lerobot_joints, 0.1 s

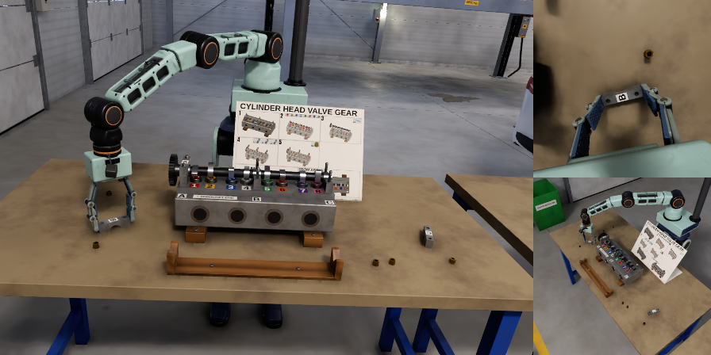R joints 32 83 -6 33 6 64 107, 603 -385 829, 0 0 -100, 60 -80 0, 79. Torso joints 446. Base. Camera 1583 -66 1387, -92 7 -39, 4 100 7
{"j1.pos": 32.3, "j2.pos": 82.8, "j3.pos": -5.7, "j4.pos": 33.4, "j5.pos": 6.3, "j6.pos": 64.1, "j7.pos": 107.5, "grip.pos": 57, "t1.pos": 445.5, "forward.pos": 0.0, "left.pos": 0.0, "turn_left.pos": 0.0}

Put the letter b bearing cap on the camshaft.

{"j1.pos": 32.3, "j2.pos": 82.0, "j3.pos": -5.7, "j4.pos": 34.1, "j5.pos": 6.3, "j6.pos": 64.1, "j7.pos": 107.2, "grip.pos": 40, "t1.pos": 445.7, "forward.pos": 0.1, "left.pos": 0.0, "turn_left.pos": 0.0}
